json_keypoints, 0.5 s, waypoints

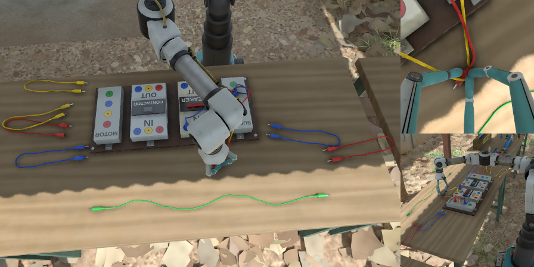R 768 -87 19, -7 14 -99, 90 43 0, 7, tips 0 -16 200, 10 3 197, 2 4 195. Base. Camera 1069 -156 876, -44 2 -90, 8 100 -2
{"arm": {"points": [776.1, -104.0, 137.2, 755.8, -93.4, 18.6, 780.5, -81.6, 18.6], "thumb": [0.0, -15.8, 200.3], "index": [9.8, 2.8, 197.0], "middle": [1.6, 3.9, 195.5]}, "base": [0.0, 0.0, 0.000]}

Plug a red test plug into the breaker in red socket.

{"arm": {"points": [778.3, -104.3, 128.6, 761.2, -91.5, 10.1, 779.2, -82.7, 10.2], "thumb": [0.0, 4.5, 193.4], "index": [-3.8, -1.6, 192.2], "middle": [9.3, -5.2, 191.0]}, "base": [-0.1, 0.0, 0.000]}
